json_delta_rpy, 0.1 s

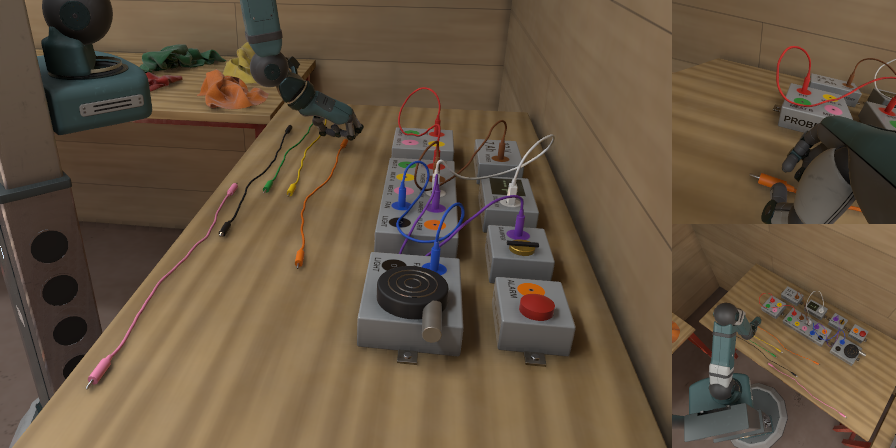R 526 -161 21, 41 27 -87, 56 -83 0, 7, tips 18 31 107, 18 63 107, 6 43 74. Base. Camera -281 -1176 481, 55 70 -46, 79 -62 0

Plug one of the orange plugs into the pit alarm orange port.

{"arm": {"position": {"x": 1.3, "y": -0.6, "z": -6.7}}}
